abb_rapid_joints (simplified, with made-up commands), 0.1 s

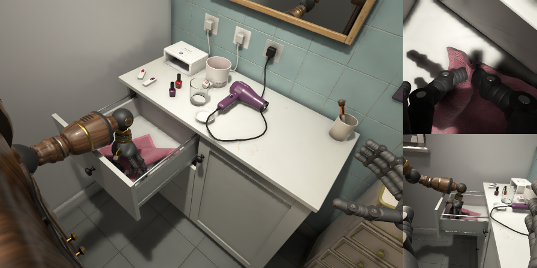R joints 43 22 67 114 -107 15, 608 -204 1124, -15 99 1, 98 15 14, 126, tips 0 -75 145, 23 74 147, 0 74 147, -23 74 147. L joints 5 29 77 41 -98 -58, 408 408 647, -22 -23 -95, -63 78 -4, 0, tips 0 10 145, 23 -88 141, 0 -8 147, -23 -78 145. Torso joints 734. Camera 174 -181 1503, 52 46 -72, 73 -68 9
T_ROB_R: MoveAbsJ [43.3,22.2,66.7,114.5,-106.6,14.5], v10, fine, tool0;
T_ROB_R: g_MoveTo 126.1;
T_ROB_R: Set_thumb [0.0,-75.3,145.1];
T_ROB_R: Set_index [23.0,73.7,146.7];
T_ROB_R: Set_middle [0.0,73.7,146.7];
T_ROB_R: Set_ring [-23.0,73.7,146.7];
T_ROB_L: MoveAbsJ [4.9,28.7,76.9,40.6,-97.8,-57.6], v10, fine, tool0;
T_ROB_L: g_MoveTo 0.4;
T_ROB_L: Set_thumb [0.0,9.8,145.0];
T_ROB_L: Set_index [23.0,-87.8,140.8];
T_ROB_L: Set_middle [0.0,-8.4,147.4];
T_ROB_L: Set_ring [-23.0,-77.7,145.0];
Set_torso [733.6];

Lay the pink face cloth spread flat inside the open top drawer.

T_ROB_R: MoveAbsJ [43.5,22.1,66.4,114.3,-106.6,14.4], v20, fine, tool0;
T_ROB_R: Set_index [23.0,73.6,146.8];
T_ROB_R: Set_middle [0.0,73.6,146.8];
T_ROB_R: Set_ring [-23.0,73.6,146.8];
T_ROB_L: MoveAbsJ [7.2,28.3,72.5,41.9,-99.3,-60.9], v200, fine, tool0;
T_ROB_L: g_MoveTo 0.0;
T_ROB_L: Set_thumb [0.0,-23.0,122.8];
T_ROB_L: Set_index [23.0,-89.0,140.3];
T_ROB_L: Set_middle [0.0,39.8,107.3];
T_ROB_L: Set_ring [-23.0,-77.6,144.9];
